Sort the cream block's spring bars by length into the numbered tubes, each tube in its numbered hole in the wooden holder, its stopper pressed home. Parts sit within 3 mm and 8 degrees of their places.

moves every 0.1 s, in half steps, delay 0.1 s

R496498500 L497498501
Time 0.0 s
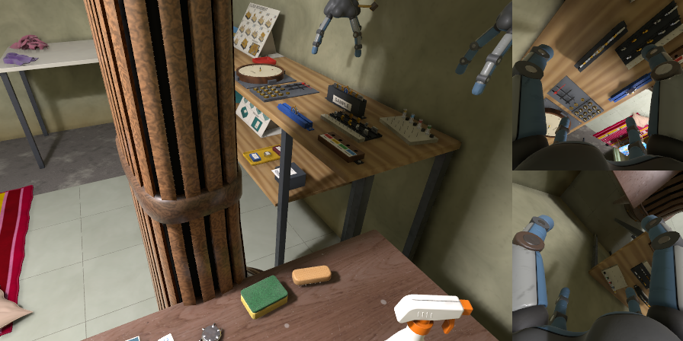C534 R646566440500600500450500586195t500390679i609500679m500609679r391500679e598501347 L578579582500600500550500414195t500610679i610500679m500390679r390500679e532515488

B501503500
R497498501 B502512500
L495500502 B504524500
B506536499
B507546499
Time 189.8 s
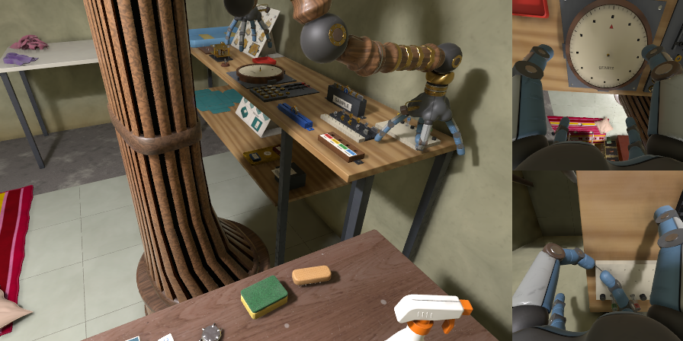C534 R633636487500600500535500594021t500479662i626500671m500520663r374500672e537545449 L490597679500600500596500473195t500610679i610500679m500390679r390500679e483539575

hold
R496500503
R496504503
Rm501496498
hold
hold
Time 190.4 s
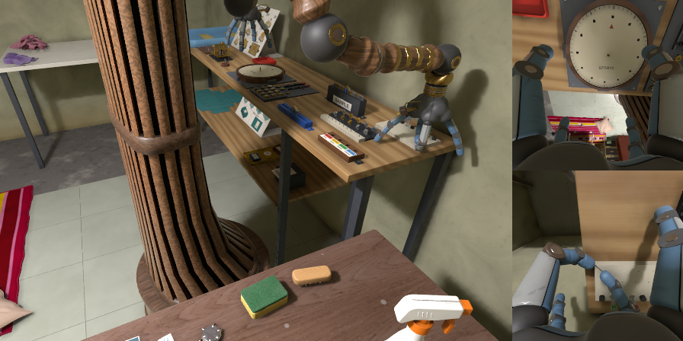C534 R633637487500600500535500594021t500479662i626500671m500520663r374500672e537545449 L490597679500600500596500473195t500610679i610500679m500390679r390500679e483539575

Rt500502499m500497498
Rt500501499m500499499
Rt500499500m500501500
Rt500498500m500502500
Rt500497500m500503500
Rt500497500m500503500
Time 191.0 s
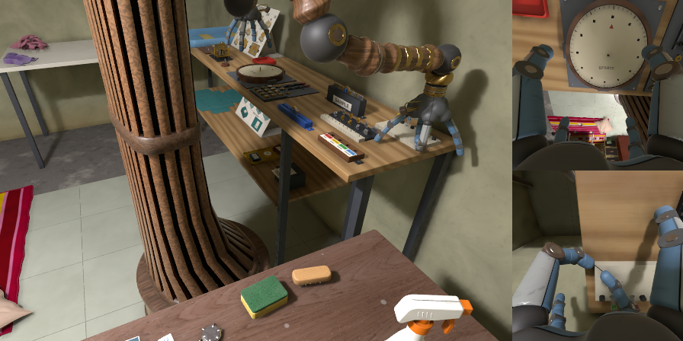C534 R633637487500600500535500594025t500477662i626500671m500522662r374500672e537545449 L490597679500600500596500473195t500610679i610500679m500390679r390500679e483539575

Rm500503500
hold
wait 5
R498490499
R498482499
R500468496i509500495m500501500r491500494
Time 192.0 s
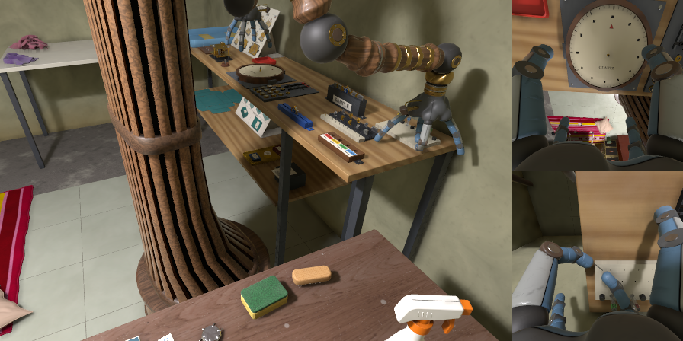C534 R633635487500600500535500594029t500476662i626500671m500524662r374500672e537545449 L490597679500600500596500473195t500610679i610500679m500390679r390500679e483539575

R499458493i513500492r486500490e506496487
R500452491t500499500i514500491r485500489
R502452490i511500492r489500492
R502460492i507500494r493500495
R498470495r497500497
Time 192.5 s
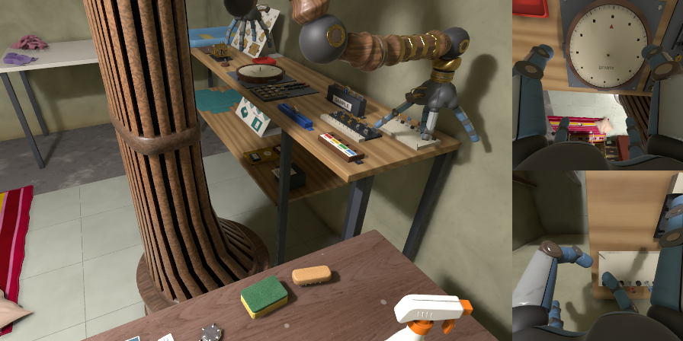C534 R634624485500600500535500594031t500475662i643500660m500525663r356500660e537545447 L490597679500600500596500473195t500610679i610500679m500390679r390500679e483539575

R498484499i503500497r499500499
R497494501i505500496r498500498
Rr495500496
Ri503500497r496500496
Rr498500498
